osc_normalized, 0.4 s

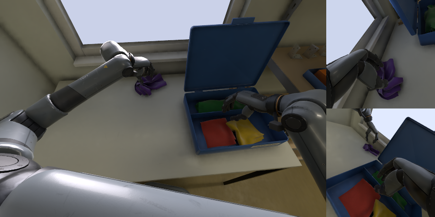R 438 -189 951, 1 20 -98, 77 62 13, 22, tips 17 27 123, 25 66 124, 6 66 125, -14 66 121. L 612 185 909, 7 -4 -100, -85 52 -8, 41, tips 17 -18 123, 26 -75 124, 6 -75 124, -15 -76 121. Base. Head 10 56. Camera 120 12 1397, 55 10 -83, 17 -99 0

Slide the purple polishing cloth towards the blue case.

[0.017, 0.089, 0.003, 0.040, 0.025, -0.292, 0.53, 0.000, 0.000, 0.000, 0.000, 0.000, 0.000, 0.000, 0.000, 0.000, 0.000, 0.000, 0.000, -0.016, 0.057, -0.043, -0.011, -0.012, -0.055, 0.15, 0.000, 0.000, 0.000, 0.000, 0.000, 0.000, 0.000, 0.000, 0.000, 0.000, 0.000, 0.000, 0.000, 0.000, 0.000, 0.000, 0.000]
